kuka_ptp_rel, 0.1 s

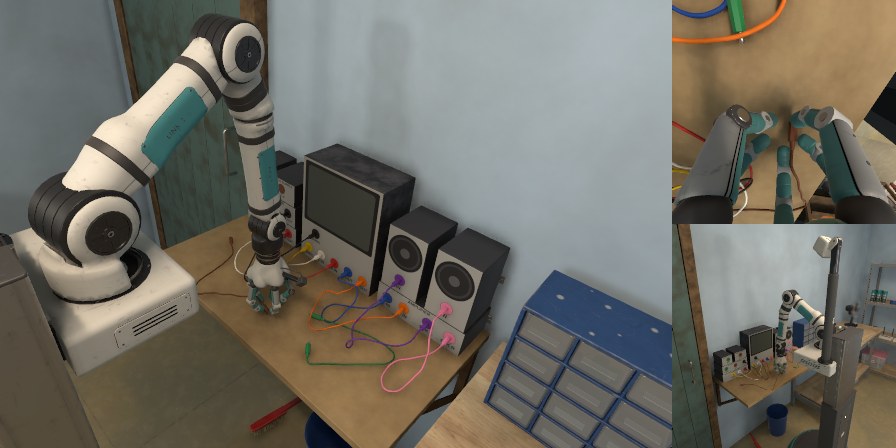R joints -7 49 124 1 7 -135, 437 49 33, 0 0 -100, -78 62 0, 36, tips 0 -26 146, 25 -8 146, 15 21 146, -16 21 146, -25 -8 147. Torso joints 894. Base. Camera -96 -623 853, 63 55 -55, 69 -72 7

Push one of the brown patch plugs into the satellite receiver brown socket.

PTP_REL {A1 0.00, A2 -1.63, A3 0.74, A4 -0.06, A5 0.88, A6 0.06}
GRIP(36.3)
